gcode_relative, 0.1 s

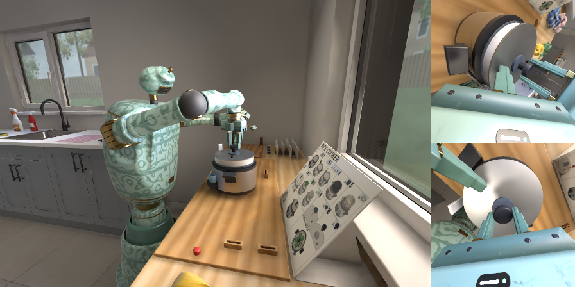R 478 35 226, 0 0 -100, 90 -43 0, 38. L 477 108 202, 1 -71 -70, 1 -70 71, 0. Base. Camera 615 -840 457, -24 94 -24, 97 24 -3

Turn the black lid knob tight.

T1 G91 G1 X0.0 Y0.0 Z0.0 A0.1 B0.0 C-12.6 S26.0
